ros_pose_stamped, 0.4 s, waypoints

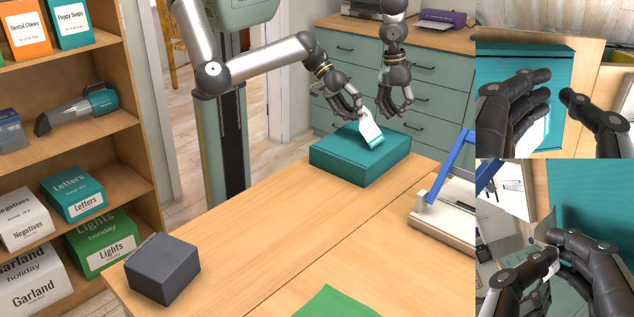R 569 -5 153, 77 3 -64, -64 -3 -77, 0, tips 0 -5 144, 23 1 145, 0 8 147, -23 3 145. L 638 94 144, 17 1 -99, 98 3 17, 8, tips 0 14 145, 23 -13 146, 0 -12 146, -23 -12 146. Base. Camera 1220 -960 706, -67 52 -52, 64 76 -7
right_pose: {position: {x: 0.5691, y: -0.0050, z: 0.1526}, orientation: {x: -0.656, y: 0.624, z: -0.293, w: 0.306}}
right_gripper: {position: 0.0000}
right_thumb: {thumb_x: 0.0000, thumb_y: -0.0053, thumb_z: 0.1444}
right_index: {index_x: 0.0230, index_y: 0.0013, index_z: 0.1449}
right_middle: {middle_x: 0.0000, middle_y: 0.0084, middle_z: 0.1468}
right_ring: {ring_x: -0.0230, ring_y: 0.0029, ring_z: 0.1450}
left_pose: {position: {x: 0.6377, y: 0.0939, z: 0.1441}, orientation: {x: 0.693, y: 0.716, z: 0.064, w: 0.057}}
left_gripper: {position: 0.0082}
left_thumb: {thumb_x: 0.0000, thumb_y: 0.0137, thumb_z: 0.1446}
left_index: {index_x: 0.0230, index_y: -0.0128, index_z: 0.1463}
left_middle: {middle_x: 0.0000, middle_y: -0.0122, middle_z: 0.1463}
left_ring: {ring_x: -0.0230, ring_y: -0.0123, ring_z: 0.1465}
base: {forward: 0.0000, left: 0.0000, turn_left: 0.000}

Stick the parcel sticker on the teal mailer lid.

right_pose: {position: {x: 0.5684, y: 0.0009, z: 0.1509}, orientation: {x: -0.657, y: 0.624, z: -0.293, w: 0.306}}
right_thumb: {thumb_x: 0.0000, thumb_y: -0.0012, thumb_z: 0.1428}
right_index: {index_x: 0.0230, index_y: 0.0016, index_z: 0.1446}
right_middle: {middle_x: 0.0000, middle_y: -0.0014, middle_z: 0.1427}
right_ring: {ring_x: -0.0230, ring_y: 0.0027, ring_z: 0.1449}
left_pose: {position: {x: 0.6371, y: 0.0940, z: 0.1439}, orientation: {x: 0.692, y: 0.716, z: 0.064, w: 0.058}}
left_gripper: {position: 0.0081}
left_thumb: {thumb_x: 0.0000, thumb_y: 0.0138, thumb_z: 0.1445}
left_index: {index_x: 0.0230, index_y: -0.0124, index_z: 0.1463}
left_middle: {middle_x: 0.0000, middle_y: -0.0123, middle_z: 0.1463}
left_ring: {ring_x: -0.0230, ring_y: -0.0122, ring_z: 0.1465}
base: {forward: -0.0001, left: 0.0000, turn_left: 0.000}
